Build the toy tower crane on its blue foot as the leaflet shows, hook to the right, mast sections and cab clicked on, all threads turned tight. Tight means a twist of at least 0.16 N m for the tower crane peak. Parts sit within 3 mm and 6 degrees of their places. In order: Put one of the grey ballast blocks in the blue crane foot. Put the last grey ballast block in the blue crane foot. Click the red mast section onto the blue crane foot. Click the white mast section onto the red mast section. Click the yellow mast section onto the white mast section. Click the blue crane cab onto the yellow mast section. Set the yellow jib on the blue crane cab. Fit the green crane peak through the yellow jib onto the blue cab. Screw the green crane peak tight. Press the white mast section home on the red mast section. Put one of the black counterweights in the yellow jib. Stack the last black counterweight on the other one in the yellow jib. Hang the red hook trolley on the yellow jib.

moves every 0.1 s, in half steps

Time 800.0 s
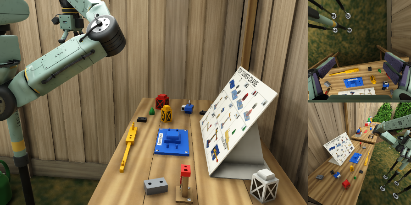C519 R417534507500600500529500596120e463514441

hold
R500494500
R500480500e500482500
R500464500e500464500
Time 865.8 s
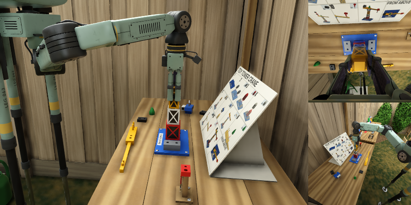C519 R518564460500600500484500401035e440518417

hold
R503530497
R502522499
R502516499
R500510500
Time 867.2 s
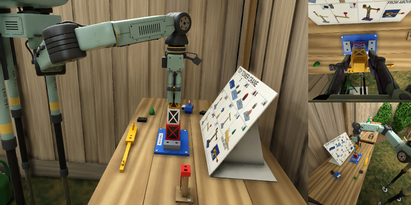C519 R518565460500600500484500401048e440518416

R501490502
R501472502
R501448504
R503426513
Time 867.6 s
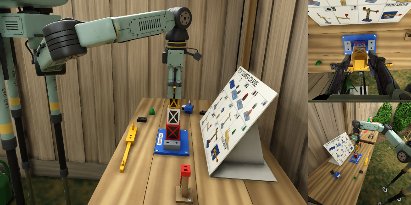C519 R518560460500600500484500401048e440515418

R511432538500502500500
R524466574501504502500
R533502600500506500505
R537524608498508501500
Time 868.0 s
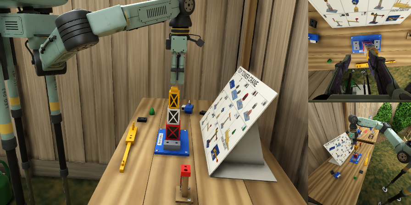C519 R522551473500600500482500402048e448510425

R534534605500508500509
R534540605500508500500
R534544605502508499504
R535544602502506499500
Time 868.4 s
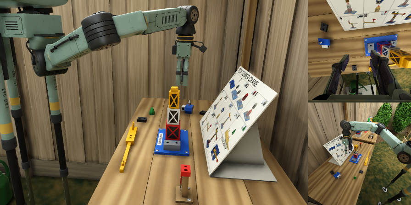C519 R529559495499600500476500403060e462511438

R533544598502506499506
R533548600502506499500
R532548599499508498507e552528574
R533546600499508498500
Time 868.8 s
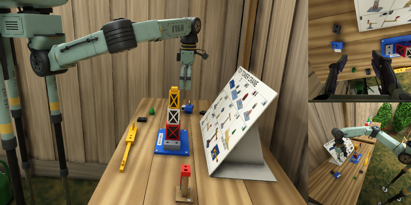C519 R536569516499600500471499404070e473516452

R533546600502506499506
R534548595502506499500
R528550582500506497503
R520550564500504497500
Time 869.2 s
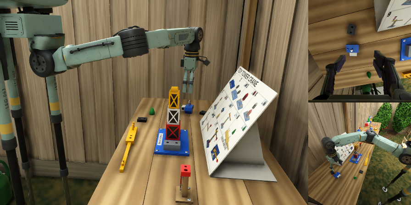C519 R543578535499600500467499406078e482521470

R514544538
R506534516502502499500
R503522503
R500510500
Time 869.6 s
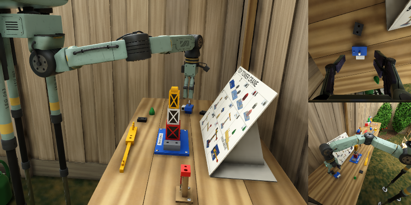C519 R545586541500600500465500406078e484525474

hold
hold
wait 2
R500516500500500500497
R500534500500500500495
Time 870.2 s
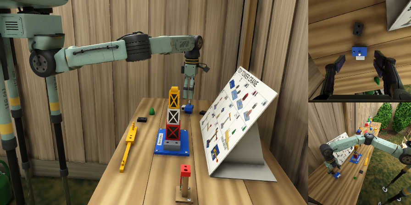C519 R545587541500600500465500406077e484526474

R500550500
R500552500500500500497
R500556500
R500552500
